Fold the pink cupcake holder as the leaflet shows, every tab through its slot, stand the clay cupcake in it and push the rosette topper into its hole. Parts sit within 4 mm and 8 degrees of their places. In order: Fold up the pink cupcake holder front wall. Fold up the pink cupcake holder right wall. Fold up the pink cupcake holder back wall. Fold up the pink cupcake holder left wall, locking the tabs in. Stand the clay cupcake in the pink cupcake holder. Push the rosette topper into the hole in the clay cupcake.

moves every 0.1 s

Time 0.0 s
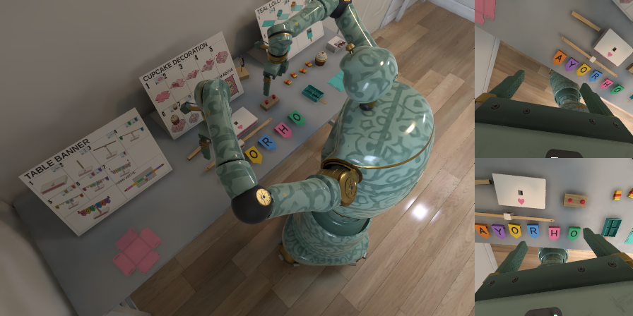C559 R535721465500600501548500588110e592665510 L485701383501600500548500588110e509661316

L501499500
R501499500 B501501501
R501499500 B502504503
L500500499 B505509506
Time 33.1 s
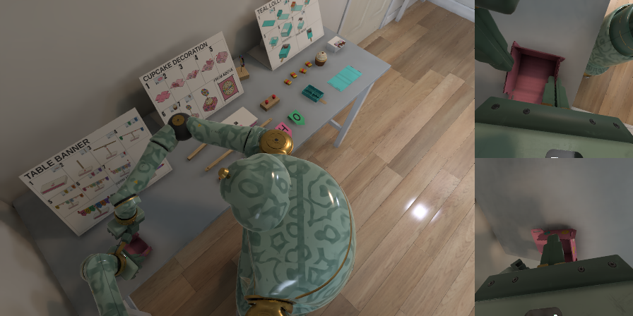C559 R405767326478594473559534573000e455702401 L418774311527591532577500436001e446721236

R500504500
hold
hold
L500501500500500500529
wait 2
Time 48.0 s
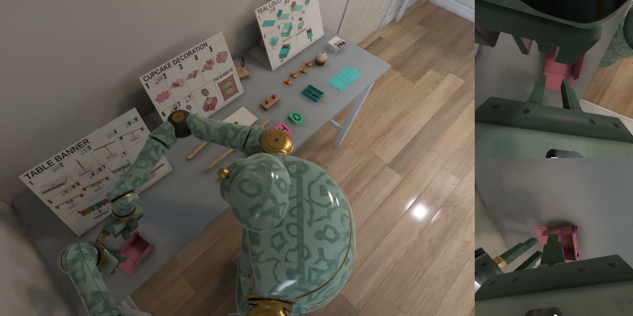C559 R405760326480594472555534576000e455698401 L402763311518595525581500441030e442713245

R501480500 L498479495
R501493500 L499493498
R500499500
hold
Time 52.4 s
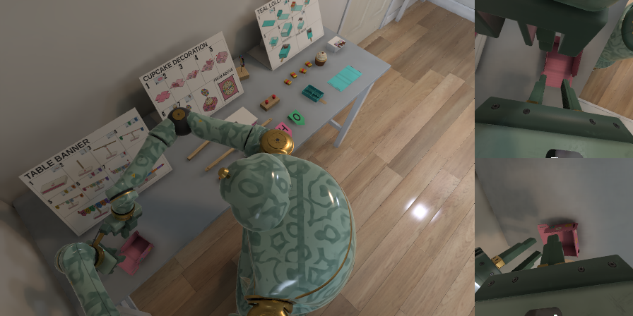C559 R405757326480594472554534577000e456696402 L402759310517595525581500442030e442711244

hold
L500500500
hold
R501502500 L500500499
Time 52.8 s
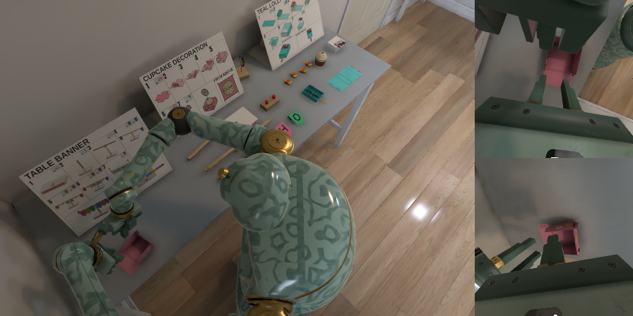C559 R405757326480594472554534577000e456696402 L402759310518595525581500442030e442710244

R501516500500499500500 L498504495496500503500
R500530501500497500500 L495509491491499506500
R500525501 L493512488488498508500
R501511501 L492513487488499509500
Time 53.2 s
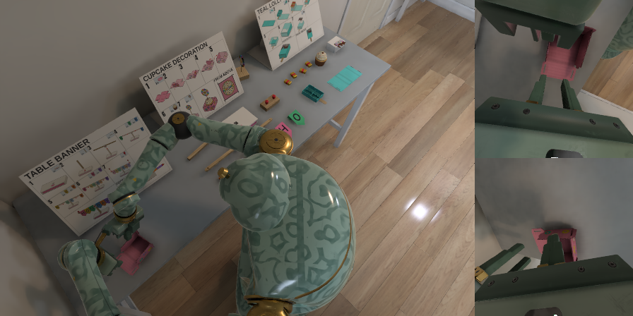C559 R405766327481594472552534578000e455701402 L400764306509599512582500443030e442709244

R501504500 L493516487488499508500
R501504500 L494520489489499507500
R501505500 L496525493494499505500
L499526498
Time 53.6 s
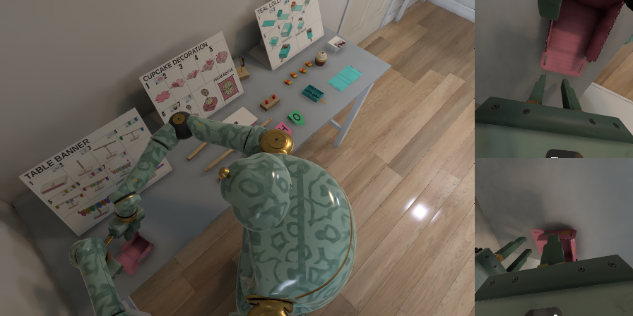C559 R405767327480594471552535578000e456701402 L397773302500600500583500444030e442712246

L500519500e500507502
L501510501500500500500
L501506501
L500505500
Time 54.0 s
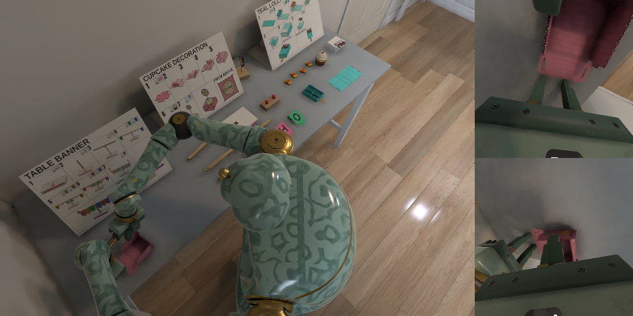C559 R405767327480594471552535578000e455702402 L398778302500600500583500444030e442714246

L500504500
L500505500
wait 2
L500501499
L499497499
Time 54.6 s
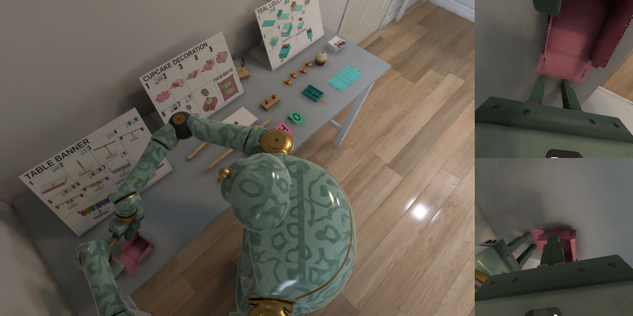C559 R405767327480594471552535578000e455702402 L398778302500600500583500444030e442714246

L497496497
L497498495
L498502497
L500504500
